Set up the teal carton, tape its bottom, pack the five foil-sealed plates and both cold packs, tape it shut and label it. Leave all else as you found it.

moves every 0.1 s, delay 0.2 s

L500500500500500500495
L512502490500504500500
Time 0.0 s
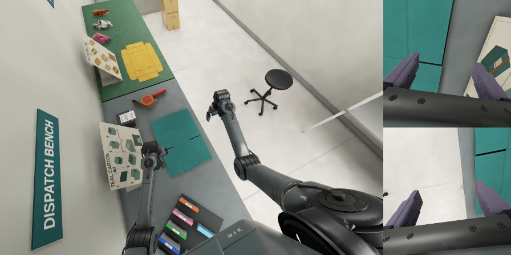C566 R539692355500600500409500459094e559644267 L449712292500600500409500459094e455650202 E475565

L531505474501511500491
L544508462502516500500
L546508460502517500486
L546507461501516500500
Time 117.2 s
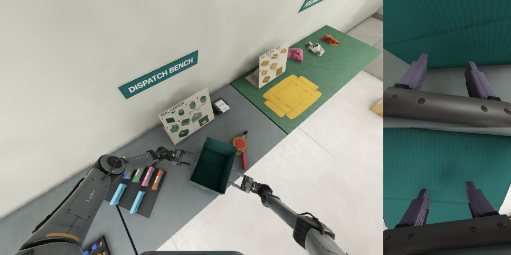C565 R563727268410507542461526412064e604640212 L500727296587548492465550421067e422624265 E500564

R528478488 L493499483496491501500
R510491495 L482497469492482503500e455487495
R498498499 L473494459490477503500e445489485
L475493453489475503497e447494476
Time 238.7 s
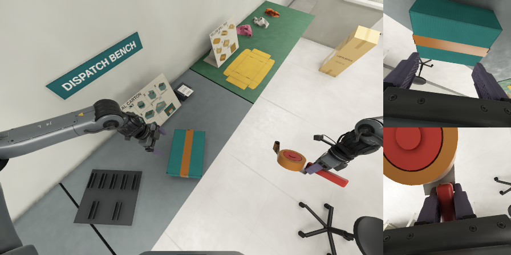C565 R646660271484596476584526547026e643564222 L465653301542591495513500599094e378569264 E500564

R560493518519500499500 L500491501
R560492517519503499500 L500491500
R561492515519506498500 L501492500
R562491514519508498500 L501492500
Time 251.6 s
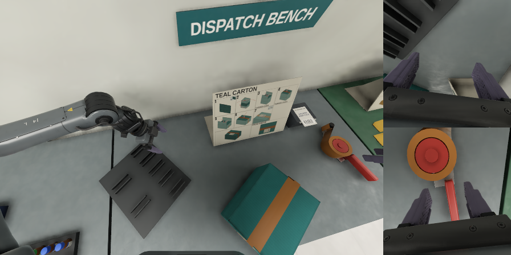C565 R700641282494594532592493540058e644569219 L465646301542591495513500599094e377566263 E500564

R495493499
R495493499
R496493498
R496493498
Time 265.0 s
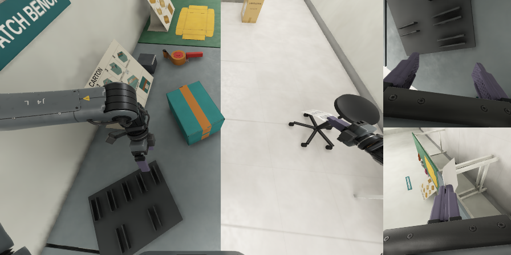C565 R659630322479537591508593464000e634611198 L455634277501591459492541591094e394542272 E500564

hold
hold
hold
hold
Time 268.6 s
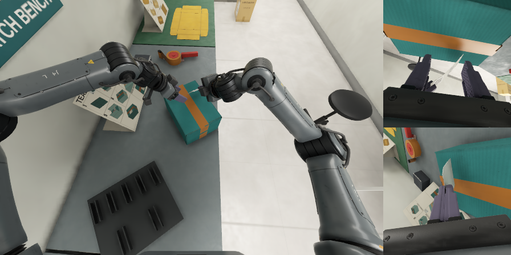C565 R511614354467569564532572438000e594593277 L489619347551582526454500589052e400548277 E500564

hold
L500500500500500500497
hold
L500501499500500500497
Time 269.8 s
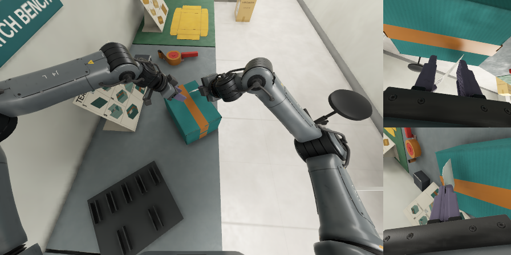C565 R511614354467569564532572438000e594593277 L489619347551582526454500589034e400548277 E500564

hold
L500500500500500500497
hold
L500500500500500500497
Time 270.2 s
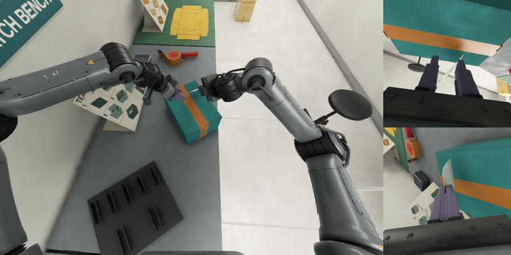C565 R511614354467569564532572438000e594593277 L489619347551582526454500589028e400548277 E500564

hold
L500500500500500500497
hold
L500500500500500500497
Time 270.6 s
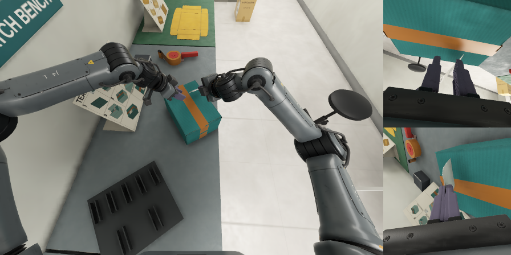C565 R511614354467569564532572438000e594593277 L489619347551582526454500589022e400548277 E500564

hold
L500500500500500500497
hold
L500500500500500500497
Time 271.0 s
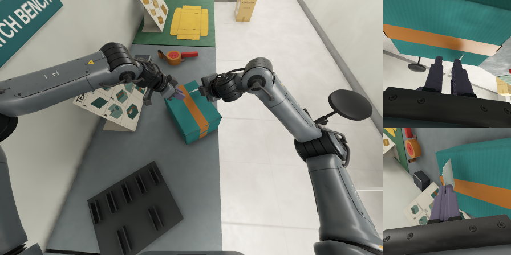C565 R511614354467569564532572438000e594593277 L489619347551582526454500589016e400548277 E500564

hold
L500500500500500500497
hold
L500500500500500500497
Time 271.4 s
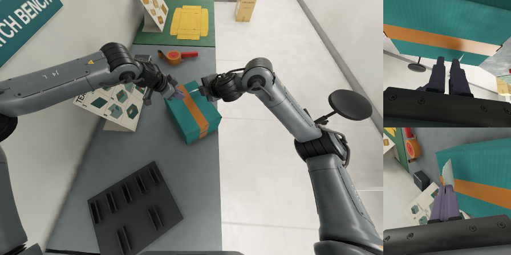C565 R511614354467569564532572438000e594593277 L489619347551582526454500589010e400548277 E500564

hold
L500500500500500500497
R501506499 L503501502
R502518496 L509503505
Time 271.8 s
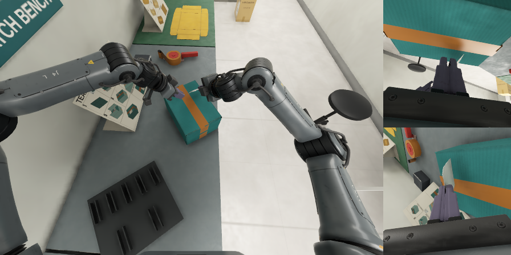C565 R511614354467569564532572438000e594593277 L489619347551582526454500589000e400548277 E500564

R504527492 L515504507
R507529487 L519504509
R508528486 L522506511e523502510
R507525488 L526509514e528503511
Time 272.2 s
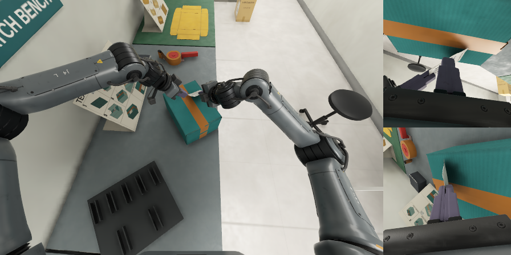C565 R513625350467569564532572438000e598599272 L496620351551582526454500589000e406549280 E500564

R505522491 L527512514e530506511
R503518495 L524515513
R502513497 L518518510
R501507497 L510522505
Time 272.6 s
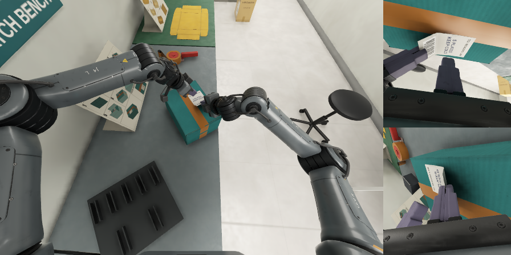C565 R515633347467569565531573439000e602604267 L507626356551582526454500589000e418552285 E500564

L504523502
L501520500
L501514499
L500509499
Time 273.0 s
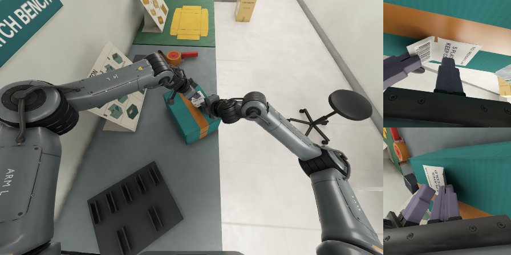C565 R515634346466568565531574440000e603605266 L509635357551582526454500589000e422558287 E500564

R501506498497500499510 L499506499
R501506498497500499509
hold
hold
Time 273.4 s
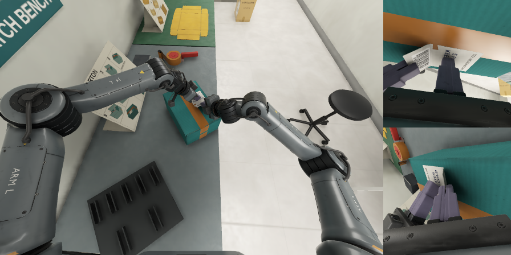C565 R515634346467569565531573439008e603605266 L509636357551582527454500589000e422559287 E500564

hold
hold
hold
R499499500
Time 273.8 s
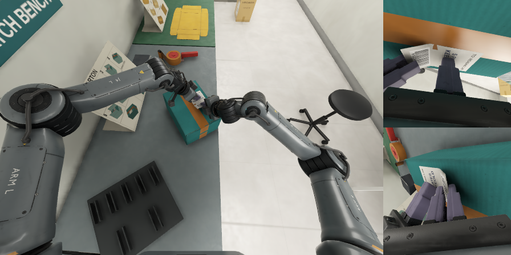C565 R515635346467570564532572438008e603605266 L509636358551582527454500589000e422559287 E500564

R501498498
R504498492
R508498485
R510497480
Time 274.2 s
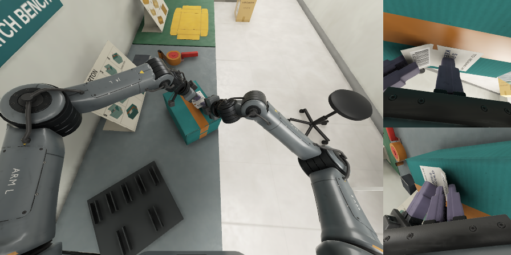C565 R516634345467570564532572438008e604605266 L509636357551582527454500589000e422559287 E500564

R513492475 L500501498499500500533
R517483468 L501493496
R519475465e523479492 L502488495500500501540
R518469467e525462497 L503490496500500501540
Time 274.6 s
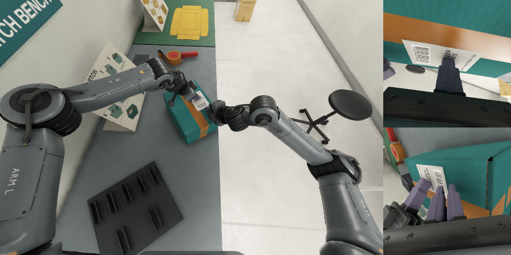C565 R523629331467569564531572438008e611603261 L509634356551582526454500589009e422559287 E500564

R513474476e520461500 L503497497500500500540
R507488488e509478500 L502502496500500500535
L500504497
R499500500 L500503498
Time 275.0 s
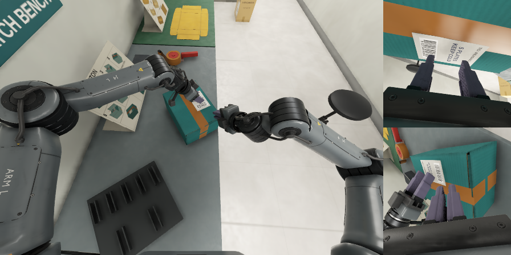C565 R527620323467570564532572438008e619590260 L510633355551582526454500589065e422557287 E500564

L500504500
L500507500
L500509500
L500508500
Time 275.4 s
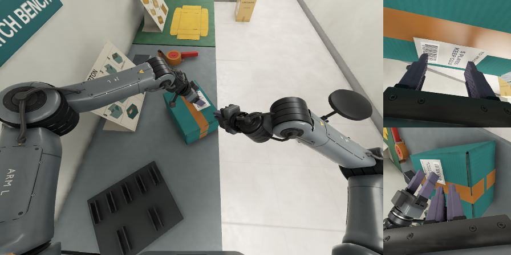C565 R527620323467570564532572438008e619590260 L510636355551582526454500589066e422558287 E500564

L500506500
L500507500
hold
hold
L496484498e494487497
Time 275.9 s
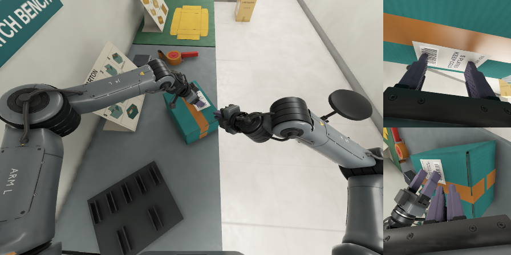C565 R527620323467570564532572438008e619590260 L510636355551582526454500589066e421559287 E500564

R501499500500500501516 L492463496500500499505e487477494
R504494499496498507500 L487456497502501494500e473480490
R509490498491496515539 L483465498503502490513
R514485497488495521500 L483472498504502486500
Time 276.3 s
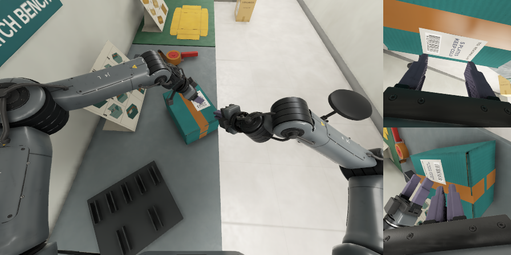C565 R528619322460569560527571435008e621590258 L506622353556578527455501589066e415553284 E500564

R516482497487494524540 L483476499505503483521
R516480497486493525540 L482477500506503482500
R516479497486493525540 L481477501506503482507
R517478496486494525540 L481477501505503482500
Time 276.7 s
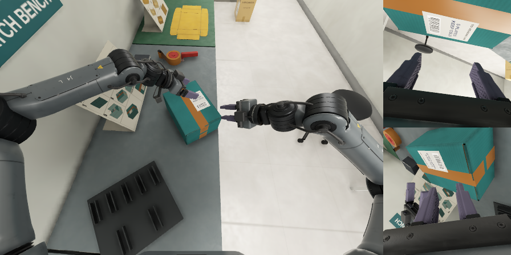C565 R535610321432560542509563423054e632589243 L498611353574560530459505591093e397557278 E500564

R516480496487494524533 L483479500505503484500
R510488498492496515500 L490487500503502490500
R503496500 L497496500
hold
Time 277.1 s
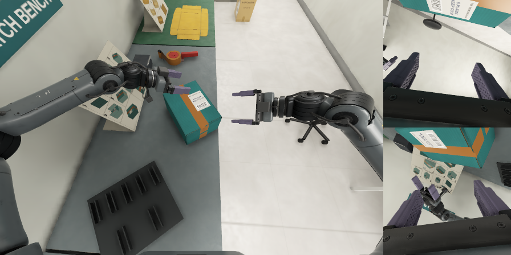C565 R541604320415544529498552415094e636588235 L492604353585543530464507593094e386564271 E500564

hold
L500501500
hold
R499500500
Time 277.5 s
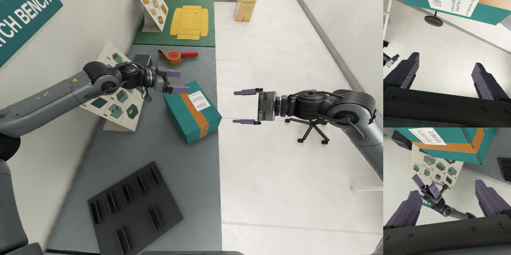C565 R541604320415544529499552415094e636588235 L492604353585543530464507593094e386564271 E500564

R498501499
hold
hold
hold
hold
